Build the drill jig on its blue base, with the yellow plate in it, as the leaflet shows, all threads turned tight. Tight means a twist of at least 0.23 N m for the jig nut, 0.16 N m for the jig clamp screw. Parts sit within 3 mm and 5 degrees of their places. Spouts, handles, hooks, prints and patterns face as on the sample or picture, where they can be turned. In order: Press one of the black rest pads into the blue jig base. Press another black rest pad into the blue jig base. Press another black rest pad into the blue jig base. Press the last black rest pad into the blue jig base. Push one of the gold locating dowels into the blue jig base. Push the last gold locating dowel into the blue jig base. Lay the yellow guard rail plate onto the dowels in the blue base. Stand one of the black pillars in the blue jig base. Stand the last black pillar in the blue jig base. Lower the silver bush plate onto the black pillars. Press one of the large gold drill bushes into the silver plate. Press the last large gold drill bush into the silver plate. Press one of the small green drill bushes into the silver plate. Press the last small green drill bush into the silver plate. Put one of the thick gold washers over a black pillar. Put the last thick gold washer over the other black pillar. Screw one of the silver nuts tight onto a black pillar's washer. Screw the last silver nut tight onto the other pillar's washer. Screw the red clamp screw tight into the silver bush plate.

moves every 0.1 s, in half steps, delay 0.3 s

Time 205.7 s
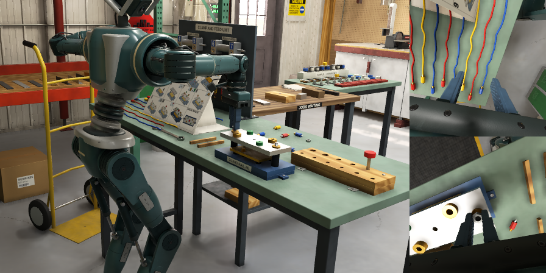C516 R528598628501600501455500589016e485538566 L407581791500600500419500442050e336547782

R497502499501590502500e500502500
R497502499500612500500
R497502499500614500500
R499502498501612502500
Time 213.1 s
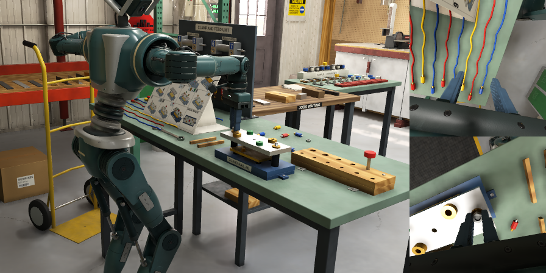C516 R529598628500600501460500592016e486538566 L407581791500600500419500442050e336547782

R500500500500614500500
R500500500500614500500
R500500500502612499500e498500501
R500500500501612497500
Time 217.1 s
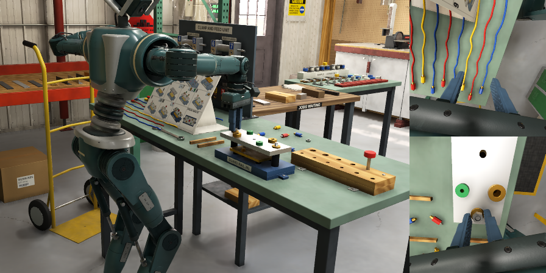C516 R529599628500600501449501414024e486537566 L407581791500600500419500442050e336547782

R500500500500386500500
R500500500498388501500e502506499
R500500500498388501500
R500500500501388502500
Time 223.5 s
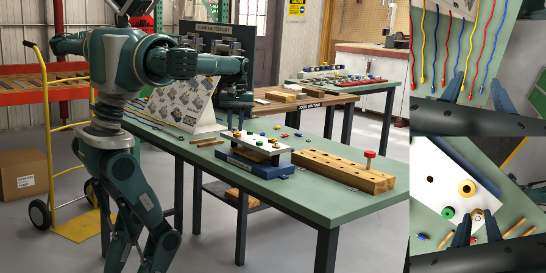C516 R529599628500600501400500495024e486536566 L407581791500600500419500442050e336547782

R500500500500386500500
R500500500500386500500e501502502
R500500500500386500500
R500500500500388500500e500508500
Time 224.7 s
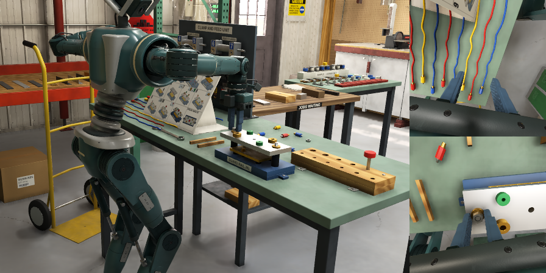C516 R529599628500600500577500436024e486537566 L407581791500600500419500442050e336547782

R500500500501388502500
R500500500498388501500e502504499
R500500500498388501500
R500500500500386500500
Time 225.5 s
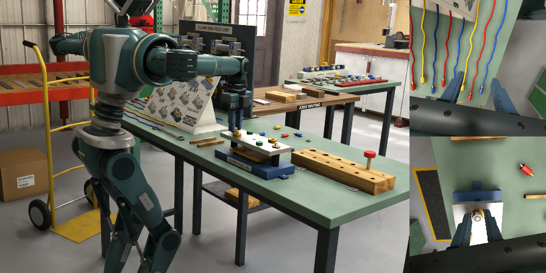C516 R529599628500600501561499579024e486537566 L407581791500600500419500442050e336547782

R500500500498388501500
R500500500500412500500
R500500500500454500500
hold
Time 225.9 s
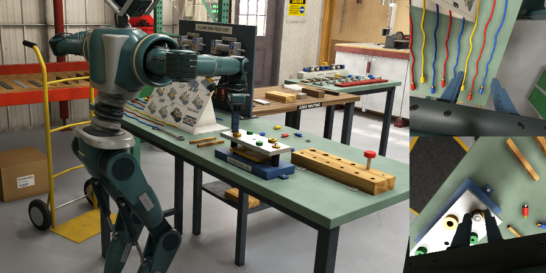C516 R529599628500600500485500599024e486538566 L407581791500600500419500442050e336547782

hold
R500500500500502500476
hold
hold
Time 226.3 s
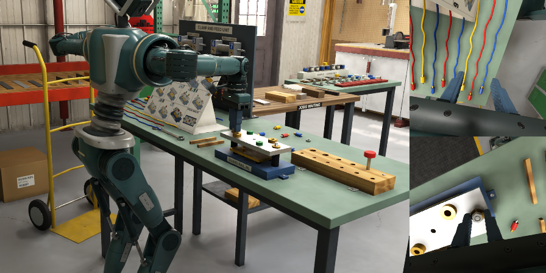C516 R529599628500600500456500590024e486537566 L407581791500600500419500442050e336547782

hold
R500500500500524500500
R500500500500566500500e499504498
R500500500500598500500
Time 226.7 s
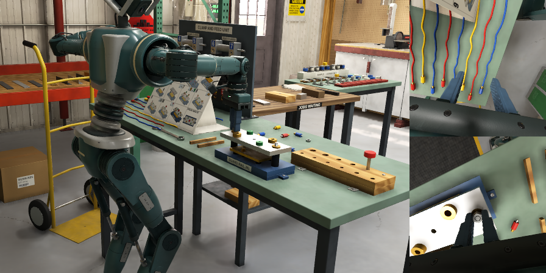C516 R529599628500600500456500590016e486537566 L407581791500600500419500442050e336547782

R500500500502610499500
R500500500502612499500e498500501
R500500500500612500500
R500500500500614500500
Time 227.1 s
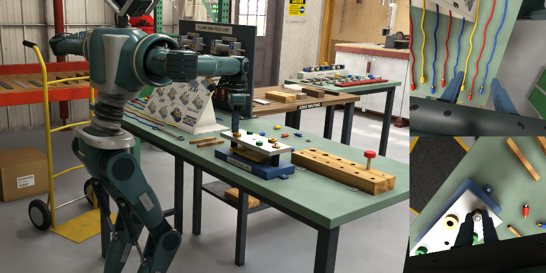C516 R529599628500600500505500600016e486538566 L407581791500600500419500442050e336547782

R500500500502614499500e498502501
R500500500501612497500
R500500500499612498500
R500500500499612498500
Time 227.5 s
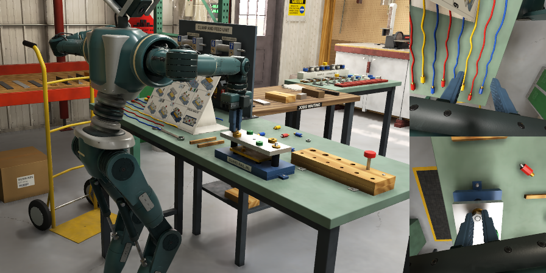C516 R529599628500600500576500565016e486537566 L407581791500600500419500442050e336548782

R500500500502612499500e498500501
R500500500502612499500
R500500500499612498500
R500500500499614498500e500500500
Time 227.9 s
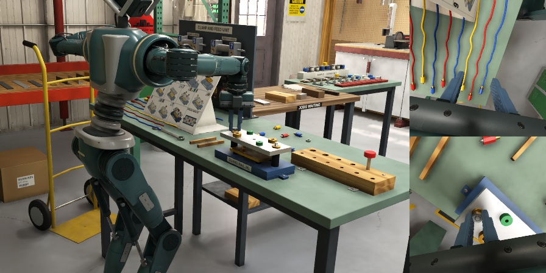C516 R529599628500600500600500491016e486537566 L407581791500600500419500442050e336548782

R501500502499612498500
R500500500499612498500
R500500500499612498500e499502498
R500500500499612498500
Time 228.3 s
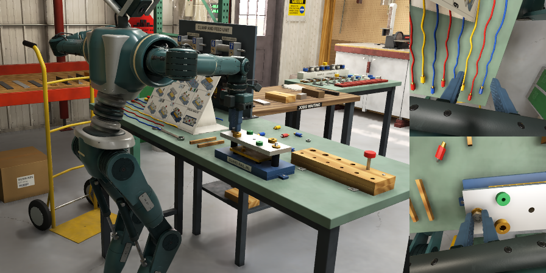C516 R529599628500600501562501421016e486537566 L407581791500600500419500442050e336547782

R500500500499612498500
R500500500500612500500
R500500500502614499500e498504501
R500500500501612497500
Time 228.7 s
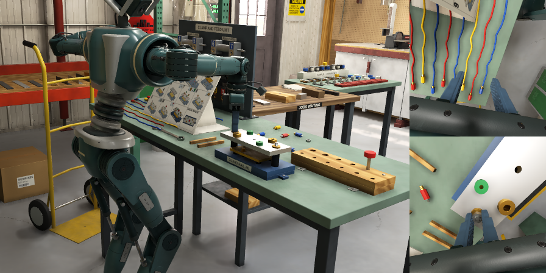C516 R529599628500600500487500401016e486537566 L407581791500600500419500442050e336547782

R500500500499612498500
R500500500500612500500
R500500500500614500500e499504498
R500500500500590500500
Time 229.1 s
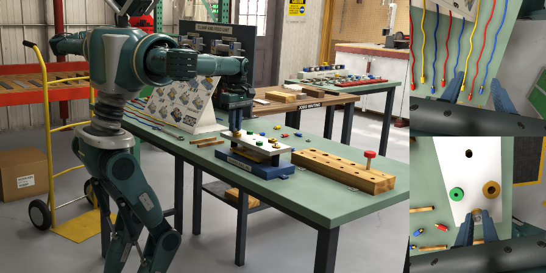C516 R529599628500600500420500441016e486537566 L407581791500600500419500442050e336547782

R500500500500546500500
hold
hold
R500500500500500500510
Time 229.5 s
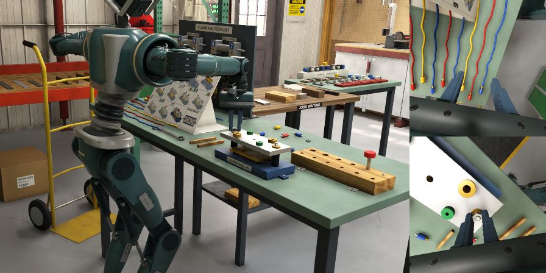C516 R529599628500600501400500505016e486537566 L407581791500600500419500442050e336547782

R500500500500500500508
hold
hold
R500500500499492498500
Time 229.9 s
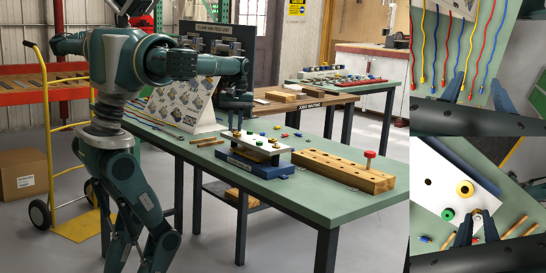C516 R529599628500600501400500507023e486537566 L407581791500600500419500442050e336547782

R500500500500454500500
R500500500500414500500
R500500500500394500500
R500500500500390500500e500504500
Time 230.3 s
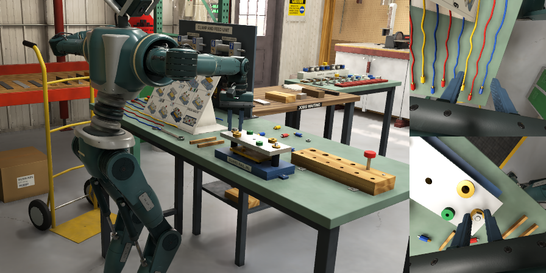C516 R529599628500600501400500502024e486537566 L407581791500600500419500442050e336547782

R500500500498388501500
R500500500500388500500
R500500500500386500500e501504502
R500500500500386500500
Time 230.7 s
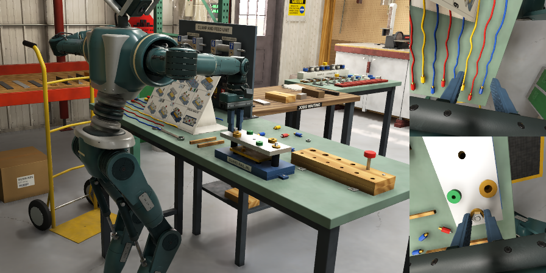C516 R529599628500600501425501433024e486536566 L407581791500600500419500442050e336547782

R500500500500388500500
R500500500500388500500e501500502
R500500500500388500500
R500500500500388500500
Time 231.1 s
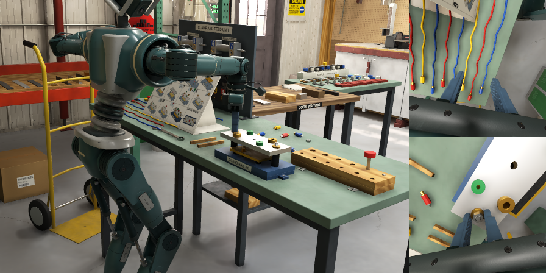C516 R529599628500600501497501400024e486537566 L407581791500600500419500442050e336547782

R500500500498388501500e502504499
R500500500498388501500
R500500500500386500500
R500500500500388500500e497500499
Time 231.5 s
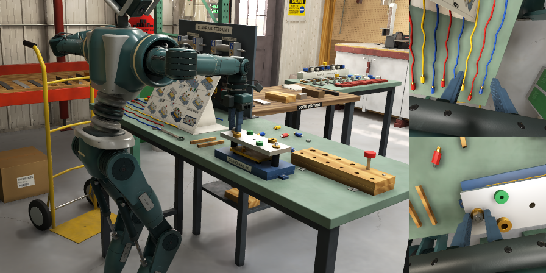C516 R529599628500600501569501428024e486536566 L407581791500600500419500442050e336547782

R500500500500388500500
R500500500498388501500e502508499
R500500500498386501500
R500500500501388502500
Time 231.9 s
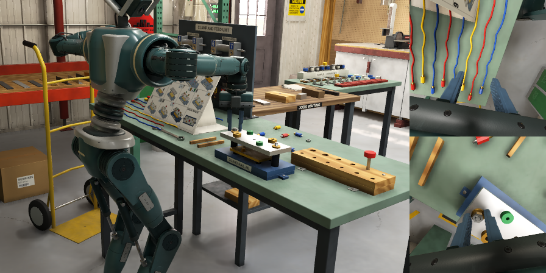C516 R529599628500600501600500501024e486537566 L407581791500600500419500442050e336547782

R500502500501388502500
R500500500500388500500e501504502
R500500500500386500500
R500500500500388500500
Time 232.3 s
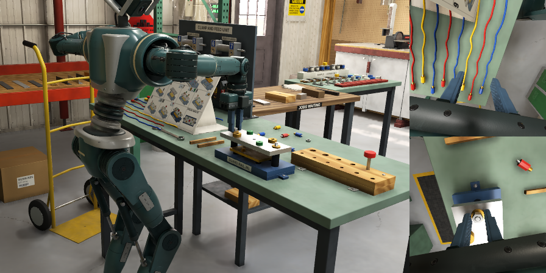C516 R529599628500600501569500572024e486537566 L407581791500600500419500442050e336547782

R500500500498388501500e502502499
R500500500498394501500
R500500500500434500500
R500500500500474500500
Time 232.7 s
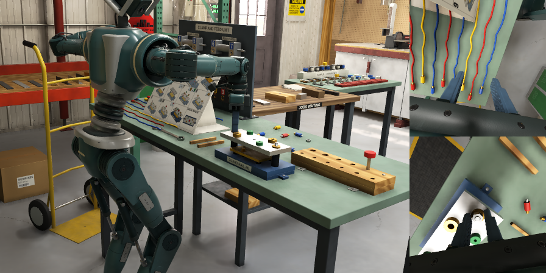C516 R529599628500600501495499600024e486537566 L407581791500600500419500442050e336547782

hold
R500500500500500500476
hold
hold
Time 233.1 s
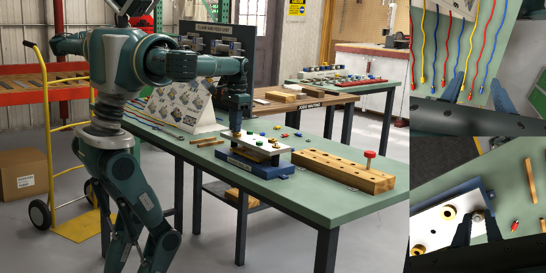C516 R529599628500600501456500590024e486538566 L407581791500600500419500442050e336547782

hold
R500500500500508500500
R500500500500544500500
R500500500500584500500e499502498
